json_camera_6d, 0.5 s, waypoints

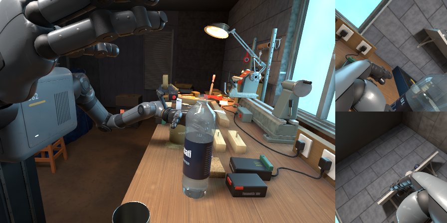R -52 -96 204, 82 -27 51, 48 -19 -86, 96, tips 17 -13 122, 29 106 124, 6 107 125, -18 107 121. L 79 53 660, 9 40 -91, -99 -1 -11, 96, tips 17 13 122, 29 -106 123, 6 -107 125, -18 -107 121. Camera 428, 4 -96 -27
{"right": {"position": [-0.052, -0.096, 0.204], "rotation": [-0.330, -0.944, 0.030, 0.475, -0.193, -0.859], "gripper": 0.096, "thumb": [0.017, -0.013, 0.122], "index": [0.029, 0.106, 0.124], "middle": [0.006, 0.107, 0.125], "ring": [-0.018, 0.107, 0.121]}, "left": {"position": [0.079, 0.053, 0.660], "rotation": [0.055, -0.918, -0.393, -0.994, -0.014, -0.106], "gripper": 0.096, "thumb": [0.017, 0.013, 0.122], "index": [0.029, -0.106, 0.123], "middle": [0.006, -0.107, 0.125], "ring": [-0.018, -0.107, 0.121]}}

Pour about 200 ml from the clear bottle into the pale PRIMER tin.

{"right": {"position": [-0.052, -0.096, 0.204], "rotation": [-0.330, -0.944, 0.029, 0.475, -0.193, -0.859], "gripper": 0.096, "thumb": [0.017, -0.013, 0.122], "index": [0.029, 0.106, 0.124], "middle": [0.006, 0.107, 0.125], "ring": [-0.018, 0.107, 0.121]}, "left": {"position": [0.079, 0.072, 0.649], "rotation": [0.057, -0.916, -0.397, -0.995, -0.019, -0.100], "gripper": 0.096, "thumb": [0.017, 0.013, 0.122], "index": [0.029, -0.106, 0.123], "middle": [0.006, -0.107, 0.125], "ring": [-0.018, -0.107, 0.121]}}
